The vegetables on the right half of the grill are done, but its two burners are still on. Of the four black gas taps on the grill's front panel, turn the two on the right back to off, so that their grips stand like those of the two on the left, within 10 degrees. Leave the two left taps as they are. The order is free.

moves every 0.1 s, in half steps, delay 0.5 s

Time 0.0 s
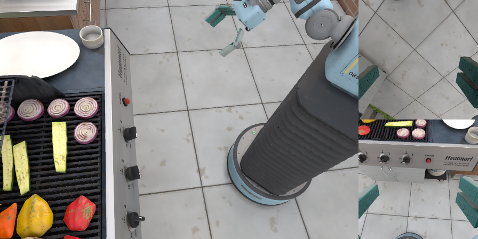C560 R530635398434573484478502598120e570603467 L626694253500600500581500441120e660655299

hold
R500504500 L500504500
R500514500e500514500 L500514500e500514500
R500528500e504526500 L500528500e500530500
R500544500e502542500 L500542500e500546500
R500552500e492560500 L500552500e500550500
R502554500e486566499 L500556500e500552502
R500546502e492554500 L500546500e500544500
R500544502e498544500 L500542500e500544500
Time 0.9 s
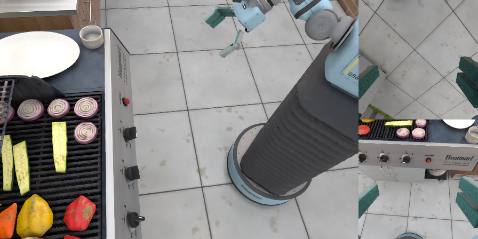C560 R530639398434573484478502598120e569607467 L626697253500600500581500441120e660658299

R500542500e504536500 L500540500e500544500
R502542500e502540500 L500542500e500544500
R502544500e498546500 L500546500e500546500
R500542500e500544500 L500542500e500544500
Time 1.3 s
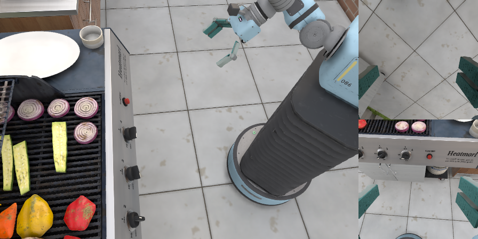C560 R530649398434573484478502598120e567619466 L626708253500600500581500441120e661668300

R498540500e502540500 L500540500e500542500
R500540500e502540500 L500540500e500542500
R502534500e510528503 L502534500e500538498
R502522500e518510503 L502520500e498528498
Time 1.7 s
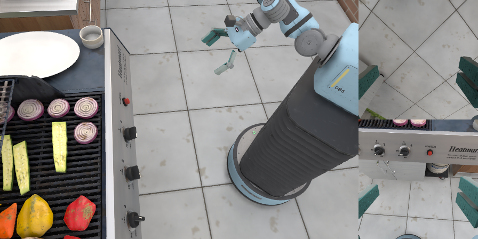C560 R530658398434573484478502598120e567628466 L626717253500600500581500441120e660677300

Re512502503
L500502500
R500498500
hold
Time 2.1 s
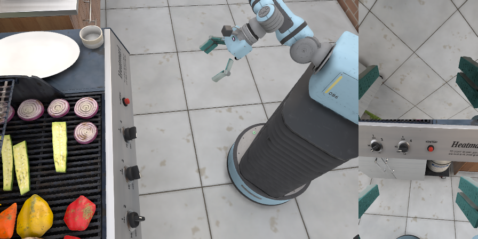C560 R530666398434573484478502598120e567634466 L626724253500600500581500441120e660683300

hold
hold
R492504496494504500500
R477510485484508501500
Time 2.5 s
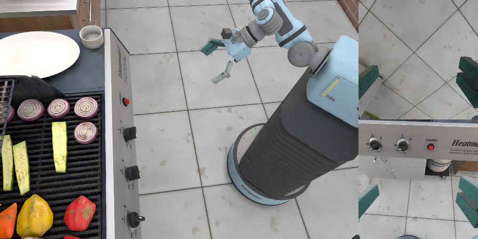C560 R530668398434573484478502598120e570635467 L626726253500600500581500441120e660687299

R459520472472516501500
R446528461462524500500
R438540455452532497500
R441548451446538497500e444626453
R446556453446542493500e457628450
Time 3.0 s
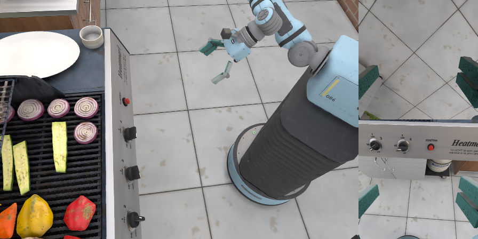C560 R529668397434573483480505598120e567640466 L627726253500600500581500441120e660687299

R458558462450542491500e473616448
R470556468456538492500e485602449
R481546477468532492500e494582462
R493526488480520495500e499548474
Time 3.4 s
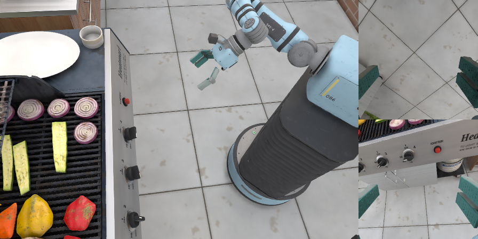C560 R517675389431568475498533594120e555660459 L626726253500600500581500441120e660687299

R498512496
hold
hold
hold
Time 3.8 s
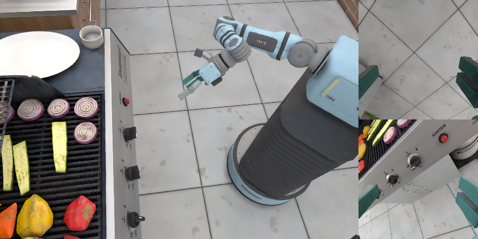C560 R509687382428564473525561575120e551681449 L626726253500600500581500441120e660687299

R492510492494506502460
R481524483488512505460
R467544474480518507460
R454558466472524509460
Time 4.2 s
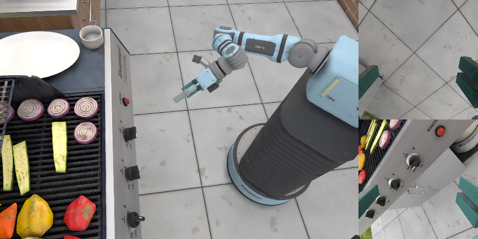C560 R508689381427563473531565569120e551683448 L626726253500600500581500441120e660687299

R446566461465530510460
R442568459463532512475
R440570461463534512500
R440566463465532512500
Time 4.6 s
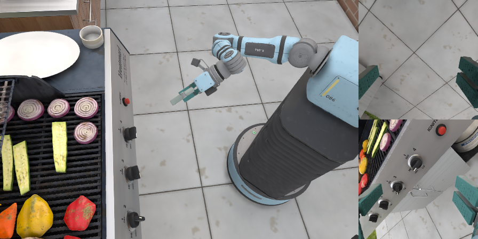C560 R504694378424559474534571562096e552692443 L626726253500600500581500441120e660687299

R440562467467530512500
R445552471473524511500
R449544477482516507500
R451534483490508505500
